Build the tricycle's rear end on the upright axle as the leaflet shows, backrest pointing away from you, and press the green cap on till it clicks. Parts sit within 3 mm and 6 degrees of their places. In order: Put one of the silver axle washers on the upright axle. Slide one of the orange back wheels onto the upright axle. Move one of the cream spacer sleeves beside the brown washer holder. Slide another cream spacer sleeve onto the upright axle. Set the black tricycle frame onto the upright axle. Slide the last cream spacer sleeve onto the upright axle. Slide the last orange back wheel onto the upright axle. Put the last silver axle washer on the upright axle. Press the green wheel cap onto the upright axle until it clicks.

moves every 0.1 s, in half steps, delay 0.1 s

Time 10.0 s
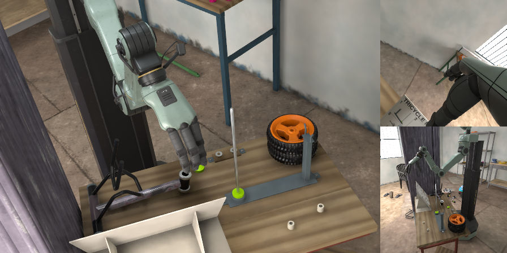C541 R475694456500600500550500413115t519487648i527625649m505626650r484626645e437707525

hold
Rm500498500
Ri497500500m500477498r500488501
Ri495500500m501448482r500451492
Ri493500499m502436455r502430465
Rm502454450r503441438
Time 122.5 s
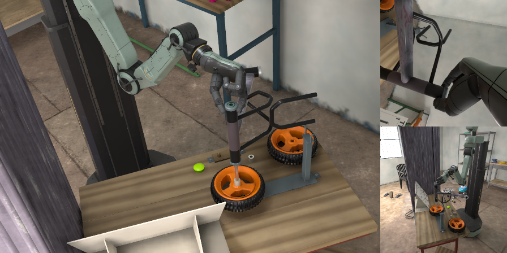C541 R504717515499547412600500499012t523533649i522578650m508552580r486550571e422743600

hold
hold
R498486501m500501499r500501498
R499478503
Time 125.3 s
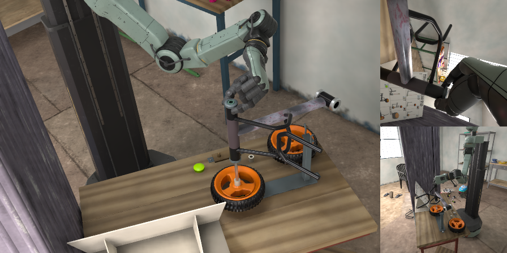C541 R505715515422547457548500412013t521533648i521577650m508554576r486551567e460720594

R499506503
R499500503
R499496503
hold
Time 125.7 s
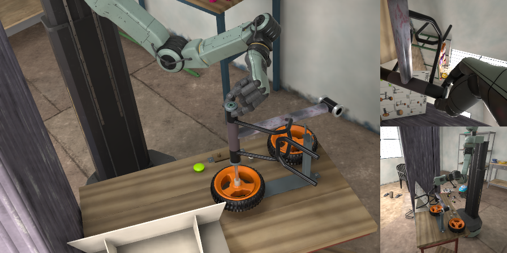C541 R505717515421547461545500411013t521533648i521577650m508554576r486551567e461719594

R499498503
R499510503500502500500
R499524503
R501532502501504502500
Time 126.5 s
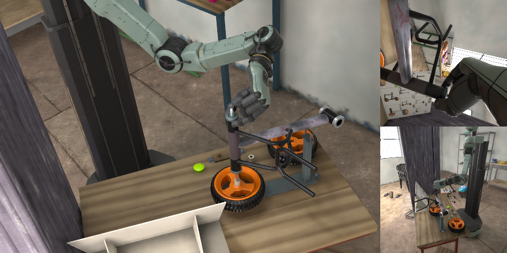C541 R505728515420547463542500409013t521533648i521577650m508554576r486551567e460720594

R499538503
R499536503
R499528503
R499516503
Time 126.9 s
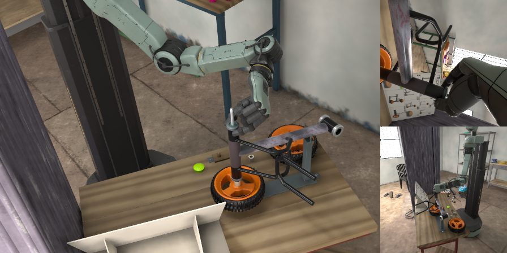C541 R505736515420547463542500409013t521533648i521577650m508554576r486551567e458722595

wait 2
Rt497526492
Rt498520494i503479493
Rt499507498i501493498
Rt500499500i500501500
hold
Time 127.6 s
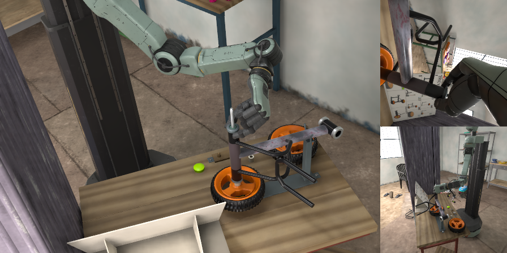C541 R505738515420547463542500409014t521533648i521579650m508554576r486551567e458722595

Rt500499500
Rt500499500i500499500
Rt500497500i500502500
Rt499494500i499506499m500499504r500499504
Rt499491500i498510499m500499508r500499506
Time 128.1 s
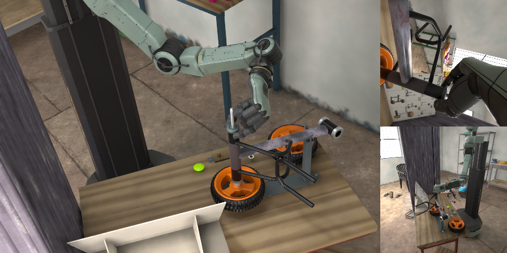C541 R505737515420547463542500409018t521530649i521582651m508554576r486551567e458722595

R500500500m500498509r500499506
Rt499496500i499504500m500500507r500499507
Rt500499500m500500505r500499506
R503498501i500499500r500499505
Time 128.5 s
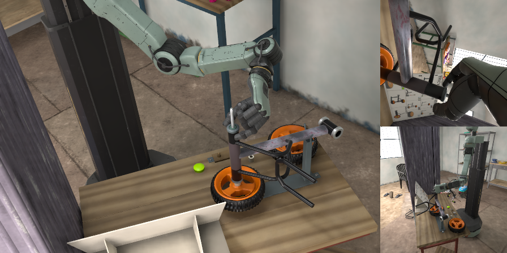C541 R505737515420547463542500409030t520522649i519590650m508552586r486549576e458722595

R517492509m500500502
R533486515
R548478522
R555474525
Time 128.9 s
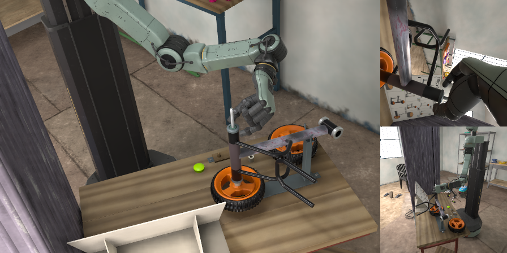C541 R510735517420547463542500409029t520522649i519590650m508552589r486549579e461719595

R536482518
hold
hold
hold
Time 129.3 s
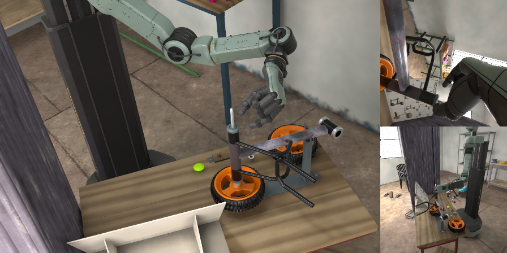C541 R516732520420547463542500409029t520522649i519590650m508552589r486549579e467713596

R500518516502490499500t500502500i500499500
R500538535502476499500t500505500i500496500
R498552550501466497500
R495560557502460496500t499504500i500496500
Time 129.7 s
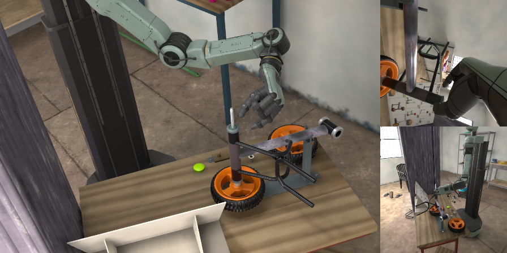C541 R516738525425548454553501415025t520525649i519588650m508552589r486549579e462719599

R497572560503456498500t500504500i501496500
R500580561503452498500t500505499i501494499
R498586562505452497500t500501500i500499500
R497590560508452498500t500503500i500497500
